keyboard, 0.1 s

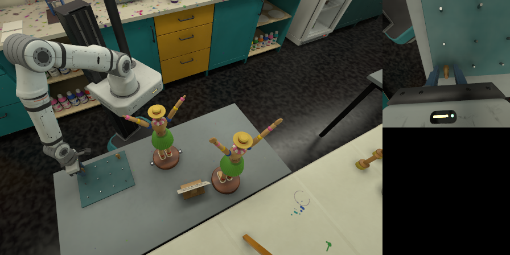R -534 917 377, 1 100 0, 44 0 -90, 35. Base. Camera 1662, 1 82 57, 100 -1 0

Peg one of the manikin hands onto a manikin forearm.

> x35
